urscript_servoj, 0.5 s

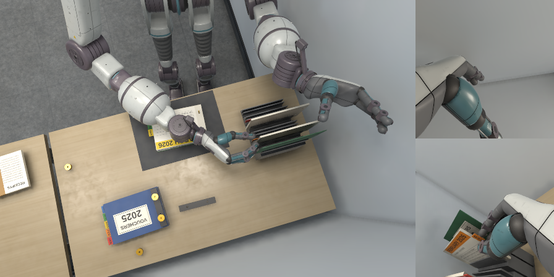R joints 20 19 -44 96 107 -18 6, 543 191 187, -15 99 0, 99 15 1, 10, tips 21 43 153, 30 73 154, 6 73 155. L joints 2 12 5 130 114 31 -3, 574 372 524, 81 -17 56, -22 -97 2, 119, tips 21 14 152, 30 -130 154, 6 -130 154. Torso joints 569. Base. Camera 703 12 1189, -19 3 -98, 13 99 1
servoj([0.3460, 0.3262, -0.7729, 1.6683, 1.8620, -0.3182, 0.1007]) # right
rq_move(234) # right
set_thumb([0.021, 0.043, 0.153]) # right
set_index([0.030, 0.073, 0.154]) # right
set_middle([0.006, 0.073, 0.155]) # right
servoj([0.0344, 0.2132, 0.0907, 2.2675, 1.9848, 0.5430, -0.0546]) # left
rq_move(0) # left
set_thumb([0.021, 0.014, 0.152]) # left
set_index([0.030, -0.130, 0.154]) # left
set_middle([0.006, -0.130, 0.154]) # left
set_torso([0.569])
set_base([0.000, 0.000, 0.0000])

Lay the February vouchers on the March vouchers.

servoj([0.3575, 0.3063, -0.8011, 1.6593, 1.8297, -0.2830, 0.1245]) # right
rq_move(255) # right
set_thumb([0.021, 0.050, 0.153]) # right
set_index([0.030, 0.069, 0.154]) # right
set_middle([0.006, 0.067, 0.155]) # right
servoj([0.0345, 0.2133, 0.0908, 2.2670, 1.9840, 0.5420, -0.0537]) # left
set_thumb([0.021, 0.013, 0.152]) # left
